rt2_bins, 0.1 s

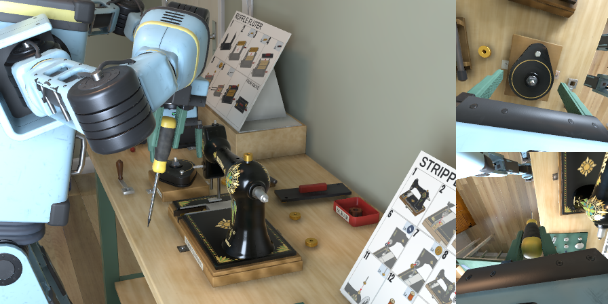R 216 -332 287, -22 -1 -98, 97 6 -22, 29. L 347 103 84, -2 -23 -97, -100 0 2, 110. Base. Camera -46 -1455 696, 30 89 -35, 95 -32 0

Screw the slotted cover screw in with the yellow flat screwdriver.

0 127 147 128 131 127 147 255 128 128 130 112 129 127 1 128 128 128
